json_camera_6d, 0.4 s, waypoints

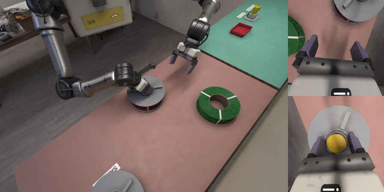R 11 -52 686, 50 19 84, 59 64 -49, 66. L 182 -147 681, -29 78 56, -67 -58 46, 94. Base. Camera 632, -8 -56 -82
{"right": {"position": [0.011, -0.052, 0.686], "rotation": [0.634, -0.744, -0.211, 0.587, 0.640, -0.495], "gripper": 0.066}, "left": {"position": [0.182, -0.147, 0.681], "rotation": [-0.685, 0.235, -0.690, -0.668, -0.582, 0.465], "gripper": 0.094}, "base": [0.000, 0.000, 0.000]}

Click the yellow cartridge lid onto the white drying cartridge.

{"right": {"position": [0.011, -0.055, 0.682], "rotation": [0.634, -0.744, -0.211, 0.587, 0.640, -0.495], "gripper": 0.094}, "left": {"position": [0.182, -0.147, 0.681], "rotation": [-0.685, 0.235, -0.690, -0.668, -0.582, 0.465], "gripper": 0.094}, "base": [0.000, 0.000, 0.000]}
